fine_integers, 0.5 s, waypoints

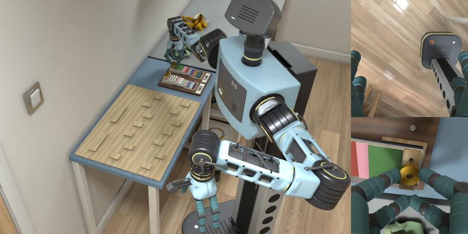R 34 -755 63, 0 0 -100, 84 -54 1, 18, tips 18 -17 131, 19 17 131, -19 6 127, -19 -6 127. L 384 369 397, 0 0 -100, 0 -100 0, 112, tips 19 66 131, 19 -66 131, -19 -66 131, -19 66 131. Base. Camera 676 936 1288, -27 -69 -67, -94 35 2
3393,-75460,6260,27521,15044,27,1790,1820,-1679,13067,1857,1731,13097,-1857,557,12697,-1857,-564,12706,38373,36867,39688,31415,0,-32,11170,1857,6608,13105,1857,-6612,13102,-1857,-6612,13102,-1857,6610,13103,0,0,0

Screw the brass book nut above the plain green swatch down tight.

2636,-73473,6260,31039,-4478,-17,342,1835,-74,12460,1857,-613,12004,-1857,-574,12051,-1857,577,12129,38367,36885,39688,31402,-4,-37,11170,1857,6608,13105,1857,-6612,13102,-1857,-6612,13102,-1857,6610,13103,-10,1,-12
